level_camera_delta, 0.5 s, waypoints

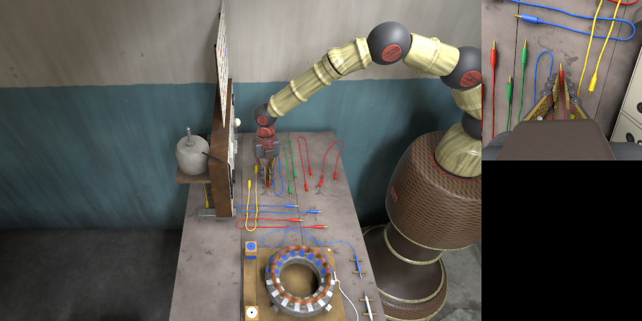R 69 961 805, 3 98 -18, -98 -1 -21, 9. Base. Camera 984, -2 73 69, 100 3 0

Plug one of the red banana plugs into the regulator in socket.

R499451535499533500491 B500500500
